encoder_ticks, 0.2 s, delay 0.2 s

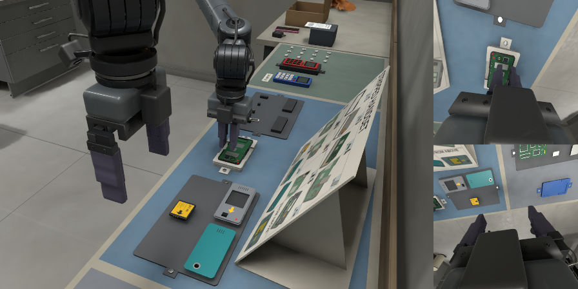R joints -64 124 12 121 -33 -12 138, 307 -385 259, 0 0 -100, 0 -100 0, 94. L joints 4 7 -48 78 -28 -73 -14, 294 5 55, 0 0 -100, -100 -2 0, 17. Torso joints 732. Base. Camera 532 -689 540, -30 77 -56, 93 37 2
1317,3456,2184,3424,1668,1912,3618,94,2093,2129,1505,2932,1732,1217,1885,17,732,0,0,2048

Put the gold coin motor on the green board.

1315,3457,2184,3423,1668,1912,3618,94,1979,2202,1675,3073,1670,1195,1910,20,732,0,0,2048
